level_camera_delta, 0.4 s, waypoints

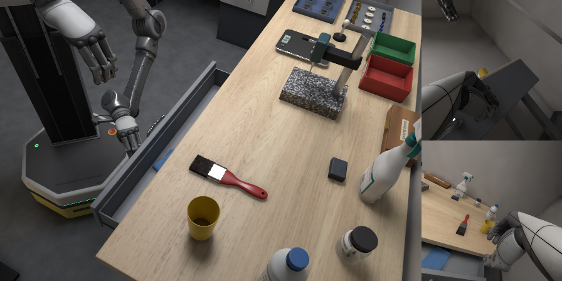R -198 439 534, 16 98 -7, 73 -17 -66, 32, tips 15 27 134, 25 75 135, 6 75 135, -11 75 131. L -175 838 584, 38 63 -67, -29 78 56, 0, tips 18 -44 134, 25 -55 135, 7 -54 135, -10 -51 130. Camera 1618, 7 78 63, 100 -9 0

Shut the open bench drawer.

R501500500t500500500m500500500r500500500 L566503469486475491500t500497499i500503499m500500500r500495501
